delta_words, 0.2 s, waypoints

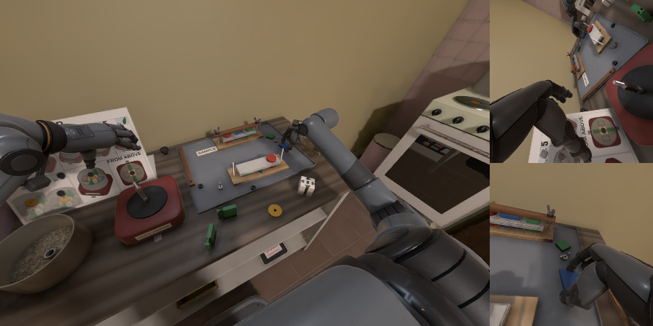R 190 478 601, -32 95 -6, -3 5 100, 22, tips 17 18 123, 26 71 125, 6 43 72, -13 40 64. L -371 312 353, -30 86 42, -73 8 -67, 96, tips 17 13 122, 29 -106 123, 6 -107 125, -18 -107 121. Base. Camera 508, 0 70 71, 100 0 0

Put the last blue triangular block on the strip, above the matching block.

R up 37 near 1 tipaway 0 close 15t500503500i500497499m500500500r500501499 L right 0t500500500i500500500m500500500r500500500 B500500500
